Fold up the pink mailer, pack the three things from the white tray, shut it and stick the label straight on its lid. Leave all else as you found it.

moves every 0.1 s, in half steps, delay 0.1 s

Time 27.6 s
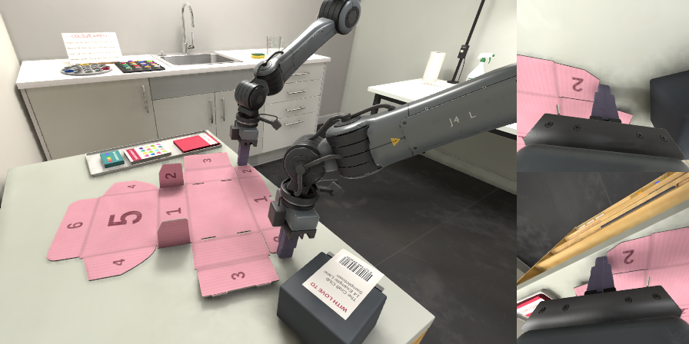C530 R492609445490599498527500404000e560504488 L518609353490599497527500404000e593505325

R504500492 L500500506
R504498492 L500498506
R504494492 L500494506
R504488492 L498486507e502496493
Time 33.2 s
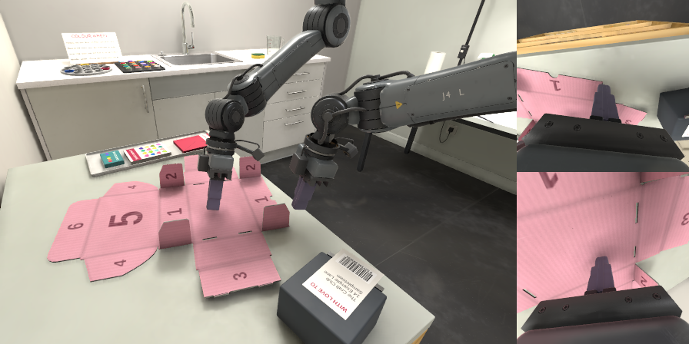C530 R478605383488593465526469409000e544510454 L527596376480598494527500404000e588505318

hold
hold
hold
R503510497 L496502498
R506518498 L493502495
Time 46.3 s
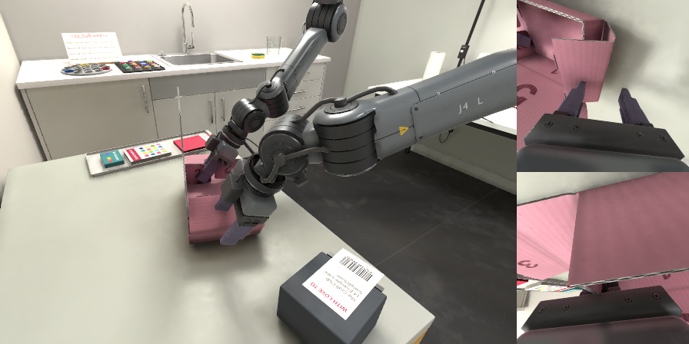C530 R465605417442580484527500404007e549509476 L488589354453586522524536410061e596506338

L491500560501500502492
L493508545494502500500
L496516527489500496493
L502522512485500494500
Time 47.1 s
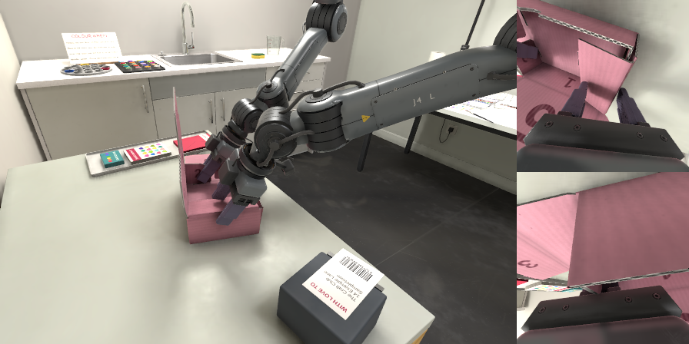C530 R465605417442579484527500404007e549509476 L484594368453587512525526407054e591507344

L506528495479500494490
L506530492482500494500
L508528491482500494493
L508526494482500494500
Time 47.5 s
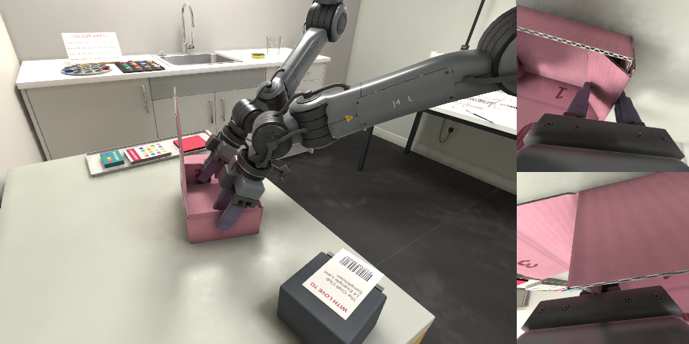C530 R465605417441579484526500404007e549509476 L484599367456590500525512404045e586508345

L505524493482500494500
L505524496
L506522498496500498500
L508516494
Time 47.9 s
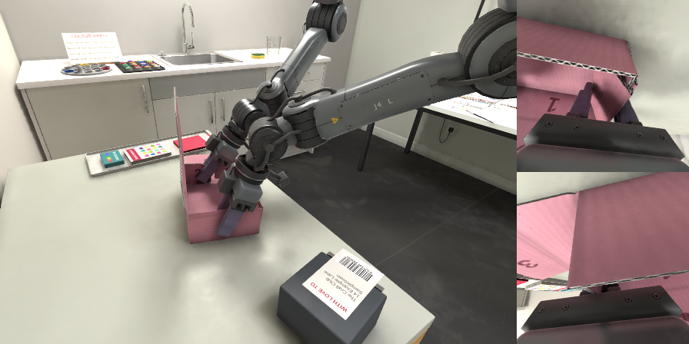C530 R465605417441579484526500404007e549509476 L485604367459591490525501403039e580509347

L505508493497500500461
L507504489
L507500486
L507500484
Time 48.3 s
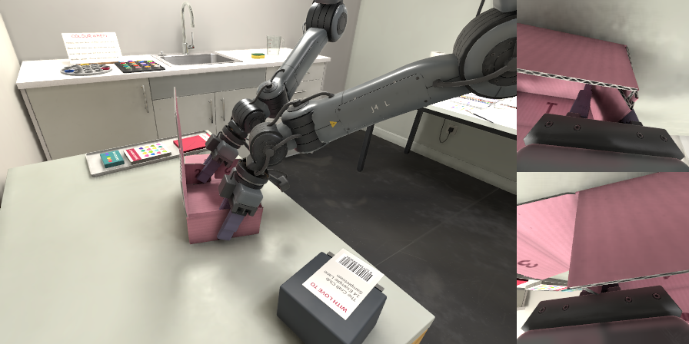C530 R465605417441579484526500404007e549509476 L485606367459590489525500403037e579510347

L507500486
L505500493500500500500
L505498493
hold
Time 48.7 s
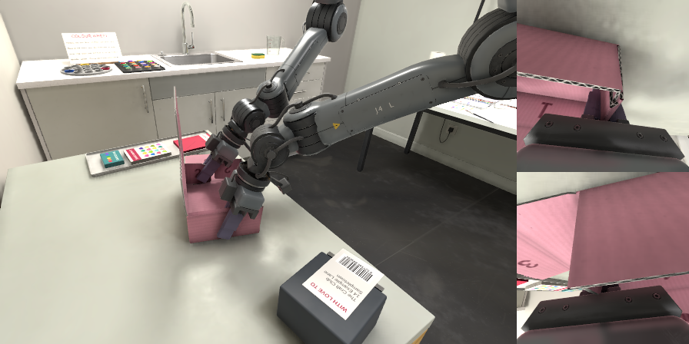C530 R465605417441579483527499404007e549509476 L486606364459591489525500403013e580509346

hold
hold
hold
hold
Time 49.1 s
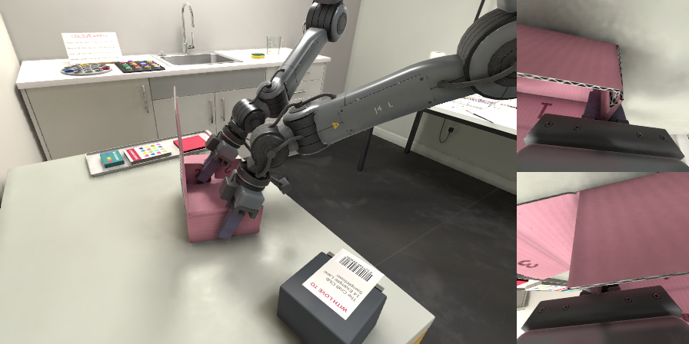C530 R465605417441579483526499404007e549509476 L486606364459591488525499403012e580509346

hold
hold
R508512504 L503504495
R503506503501502504523 L505510496
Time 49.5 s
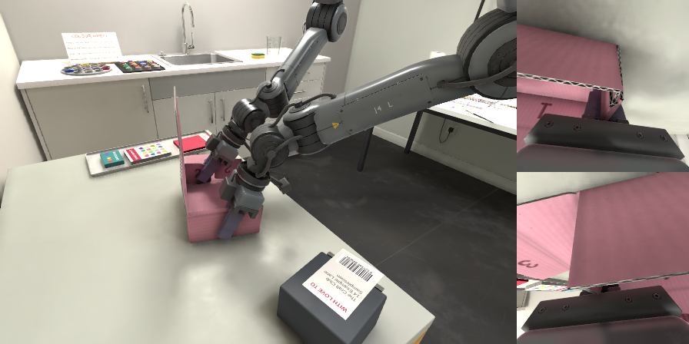C530 R465605417441579483526499404007e549509476 L486606364459591488526499403012e580509346

R501504502
L505504496
hold
hold
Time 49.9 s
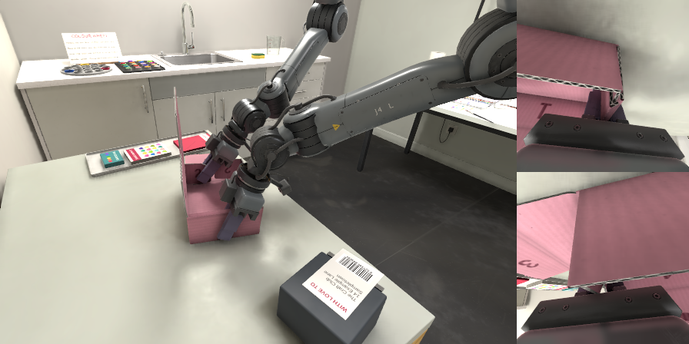C530 R465605417441579484526500403024e549509476 L486607364459591489526500403012e580510346

L505504496
R503500500500500500500
R508474501496500493500
R515442503496498485500e517488548
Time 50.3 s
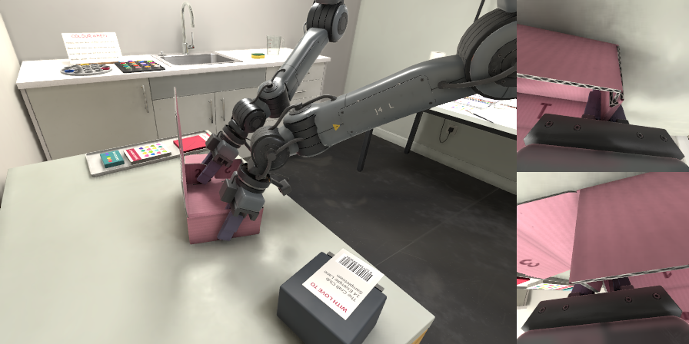C530 R465604417442580484526500403030e549509476 L486607364459591489525500403012e580510346

R515420508495498481500
R514418517495498481500
R503442544495496481500
R491472573496496480470
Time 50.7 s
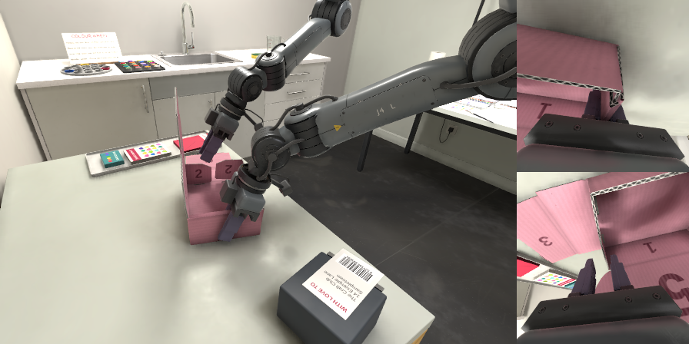C530 R468588420453586480527492404030e554506486 L486607363459591489525500403012e580510346

R482500588496498480500
R482520588495498478500
R482530588495498478500
R481534586495496478500
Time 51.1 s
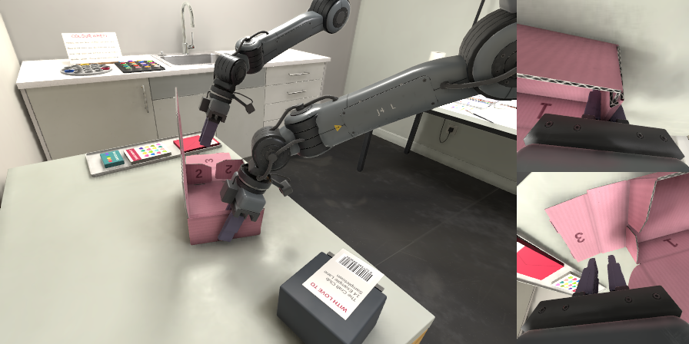C530 R464589439467592477526485405014e554503493 L486607363459591489525500403012e580510346

R484540581495496478500
R486544574496498480500
R493550550496498480500
R499550524495498481500
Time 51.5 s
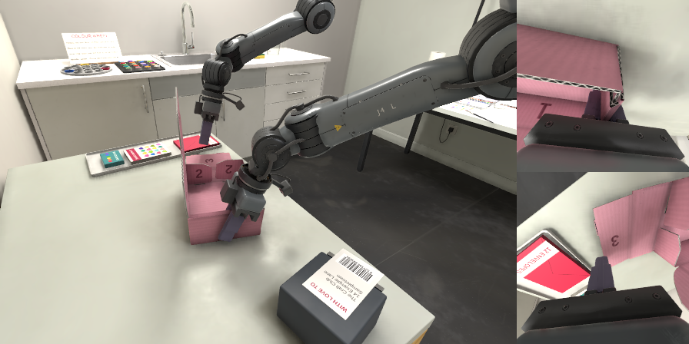C530 R461598456483595473525478406000e543503495 L486607363459591489525500403012e580510346

R501530504498498488500
hold
hold
R501500502500500500500
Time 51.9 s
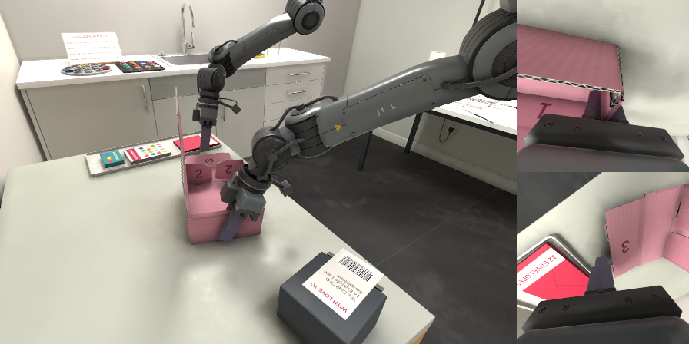C530 R461603457490595471525474407000e535504493 L486607363459590489525500403012e580510346

R501504502
R506518495
R510530487
R510524487
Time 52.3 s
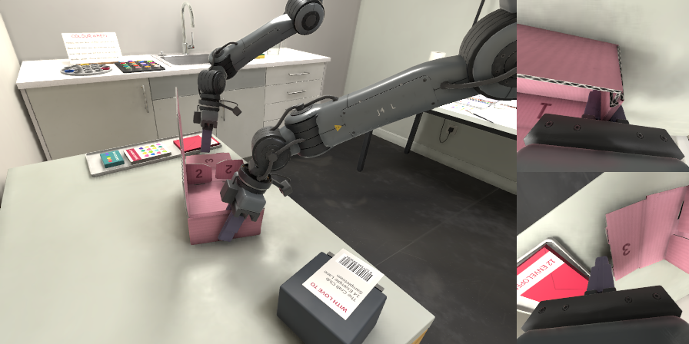C530 R462606457490595471524474407000e535504493 L486607363459590489525500403012e580510346

R505506488
R503486487
R504474486
R506468479
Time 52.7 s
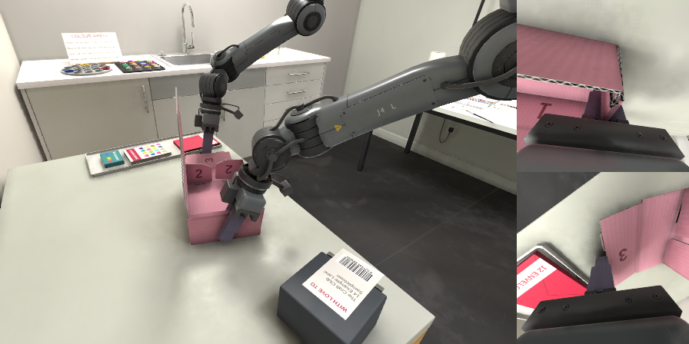C530 R463606454490595471524475406000e536505491 L486607363459590489525500403012e580510346

R507470471
R512486456
R515498443497502500500
R519488439495502504500
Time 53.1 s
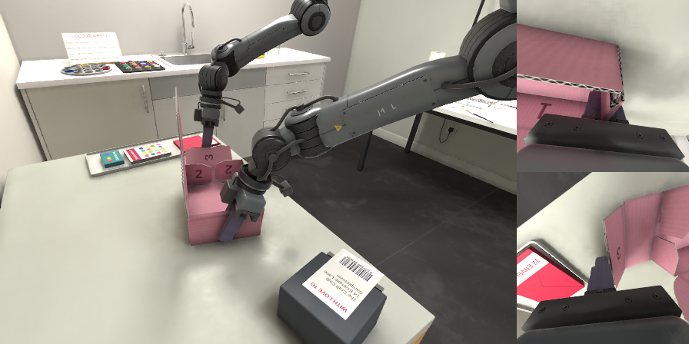C530 R464601448489595472524475406000e539505491 L486607363459590489525500403012e580510345

R512466458496502511520
R510458471495504512500
R508460475492504512540
R507468474491504511500
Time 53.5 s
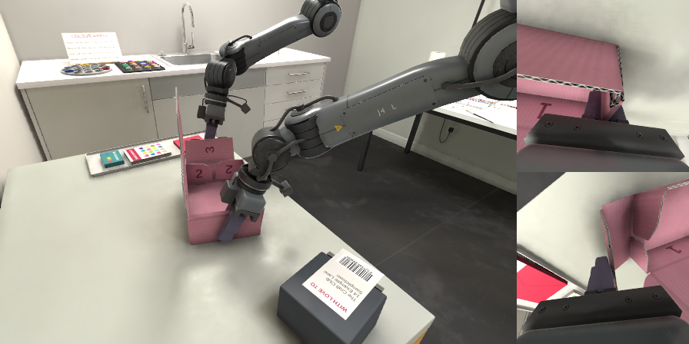C530 R467594439482593468524473407000e546505490 L486607363459590489525500403012e580510346

R508476469489504512540
R512488461488504510540
R514498457486504509531
R516502447486504509500
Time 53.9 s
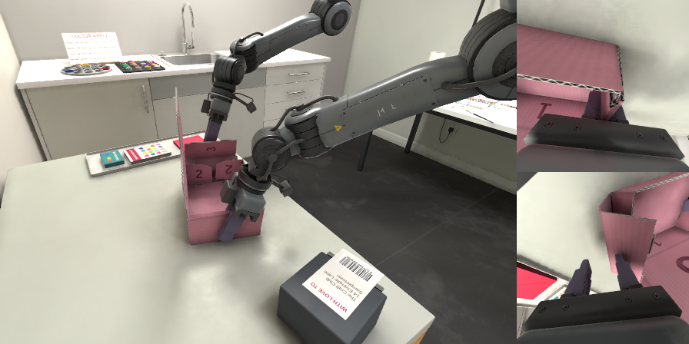C530 R468589432473588461523467408052e554504490 L486607363459590489525500403012e580510346

R518504441486504509487
R518504438491502505500
R516504445498500501492
R511508457506500500500
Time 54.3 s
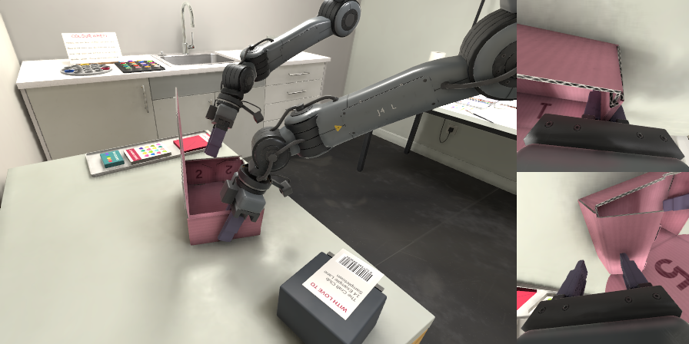C530 R472589420468583455522461411054e559505485 L486607363459590489525500403012e580510346

R508516472513500503508
R506522485515498503500
R505524493517498504500
R502526499518500506500
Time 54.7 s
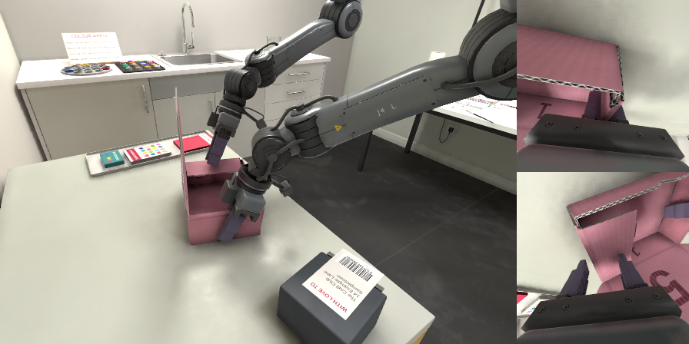C530 R473592414466586462524469408055e560506481 L486607363459590489525500403012e580510346

R501526502519500505495
R500526503519500505500
R500526506519500505490
R499528508518500503500
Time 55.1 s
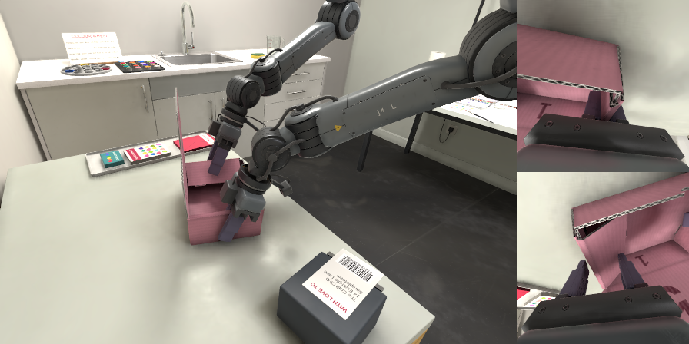C530 R473597414463589474525483405055e558507479 L486607363459590489525500403012e580510346

R499526508518500503485
R498526507519500505500
R500524506518500506500
R500522503511500504500
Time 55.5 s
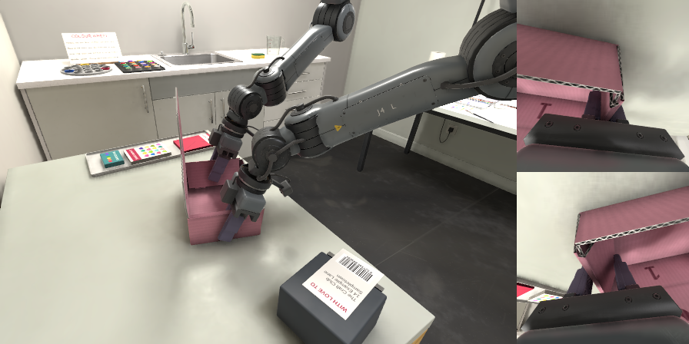C530 R473603416460591486525496403039e554508476 L486607363459590489525500403012e580510346

R501520502
R500512503
R498506504502500499461
R498502507
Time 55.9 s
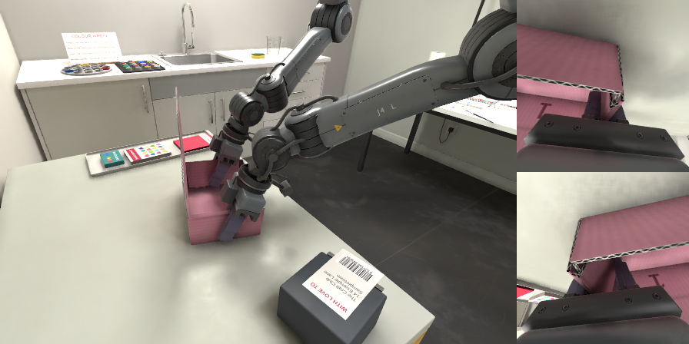C530 R473606416459591489525500403039e552509474 L486607363459590489525500403012e580510346

R498498510
R497498513
R497500513
R499500508
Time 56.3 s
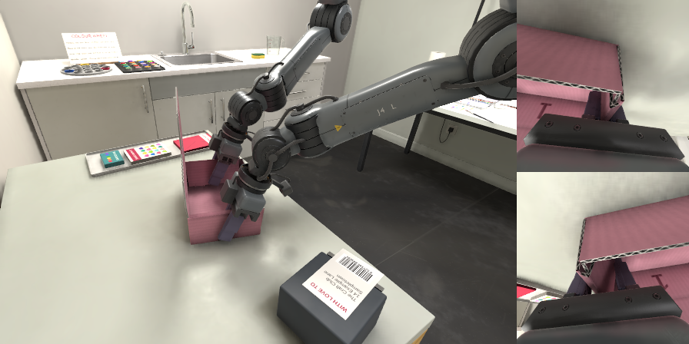C530 R472606418459591489525500403039e552509475 L486607364458590489525500403012e580510346

R500498506
hold
hold
hold
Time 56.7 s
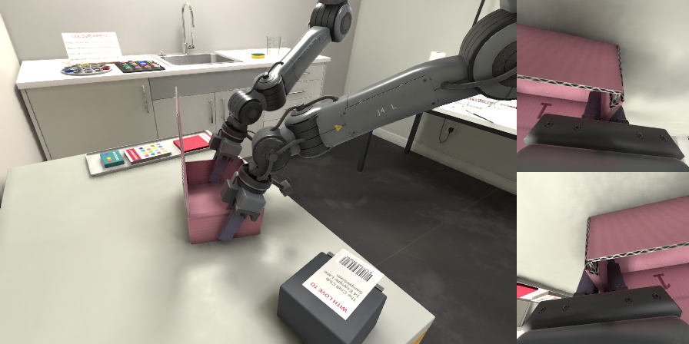C530 R472606418459591489525500403014e552509475 L486607364458590489525500403012e580510346

hold
hold
hold
R496502501496500511507 L499500496496500508507
R492504499494500521500 L496498493495500519500
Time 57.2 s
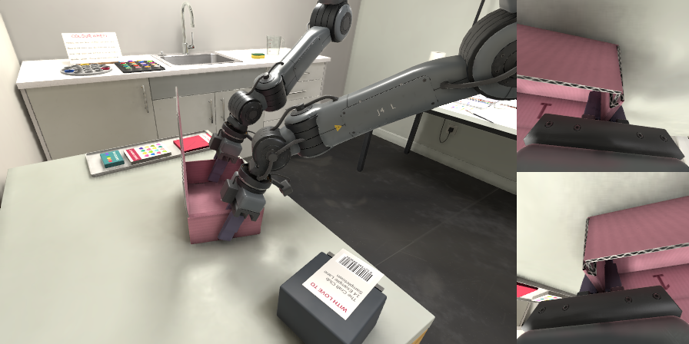C530 R472606418459590490525500403013e552509475 L486607364458590489525500403012e580510346

R490506501493502526500 L495504494495502525500
R487514500492502528500 L491510492493502526500
R490518501495500519507 L494514492495500522507
R496520501498500510511 L496518493495500519512
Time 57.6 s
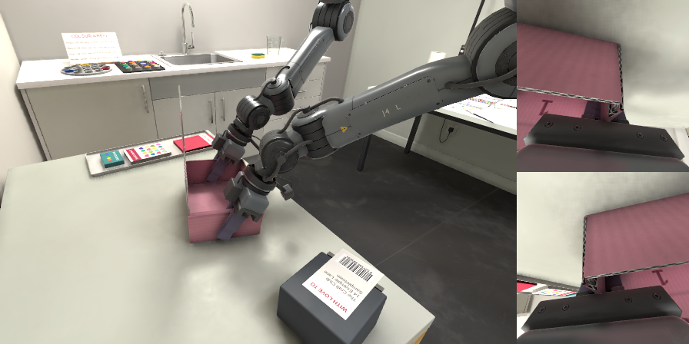C530 R471605418446583486525500403014e553508476 L485606364449585487525500403013e582509346

R497520503
hold
R500518503499500508500
R500520503 L503520495
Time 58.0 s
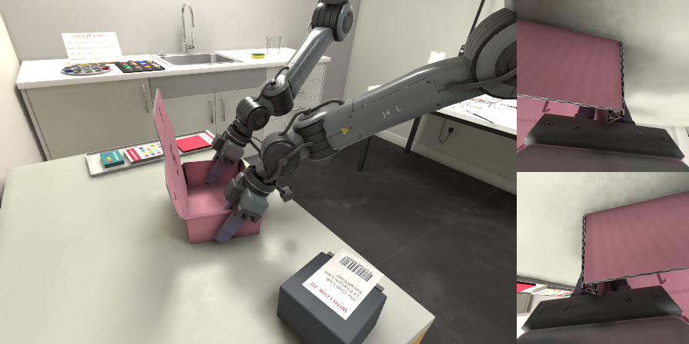C530 R470606418446583485525499403025e553508476 L484606363446583486525501403025e582509346

R500528503 L506528495
R501534504 L506534495
R501534504 L506536495
R503500500500500500500 L503500500500500500500
